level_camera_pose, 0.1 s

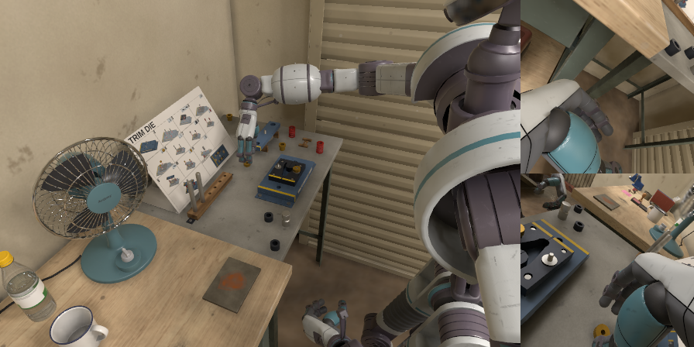R -70 779 1108, 0 100 -3, -32 -3 -95, 43, tips 21 26 153, 34 89 155, 9 89 155. L 167 918 547, 47 39 79, 84 -49 -25, 40, tips 21 -27 153, 30 -88 155, 6 -88 154. Base. Camera 1695, -2 62 78, 100 4 0
R482695527500600497468497405043t500500500i500500500m500500500 L542729387547539579584451475040t500500500i500500500m500500500 B500500500

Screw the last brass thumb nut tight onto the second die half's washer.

R479696529499600497465497406043t500499500m500501500 Lt499500500
